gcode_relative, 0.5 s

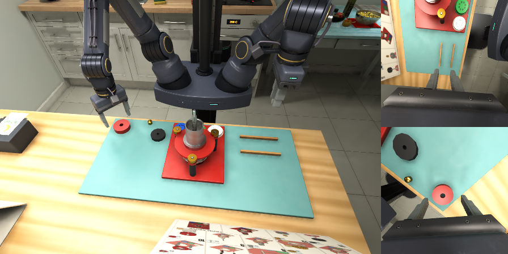R 379 -304 935, 0 1 -100, 75 -66 0, 82. L 424 234 1106, 0 -1 -100, -100 -1 0, 28. Base. Camera 912 59 1495, -67 -10 -73, -12 99 -3

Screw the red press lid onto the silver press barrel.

T1 G91 G1 X-6.2 Y-0.4 Z-19.1 A-0.1 B-0.1 C14.4 S81.7
T2 G91 G1 X-14.6 Y54.2 Z-32.1 A0.0 B0.1 C3.9 S27.8
